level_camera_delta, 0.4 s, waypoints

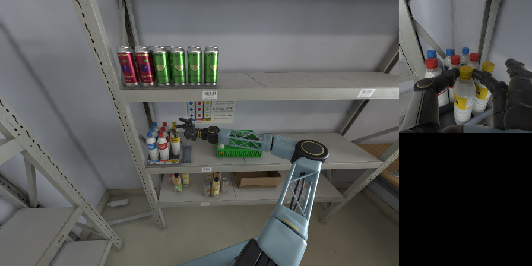R -169 498 784, -91 10 40, 40 0 92, 22, tips 0 -23 175, 30 96 176, 0 22 177, -30 94 176. Base. Head -15 34. Camera 1651, 0 56 83, 100 0 0

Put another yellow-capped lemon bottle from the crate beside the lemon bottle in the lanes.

R500503500500499500502t500499500i500500500m500501500r500501500 B500500500
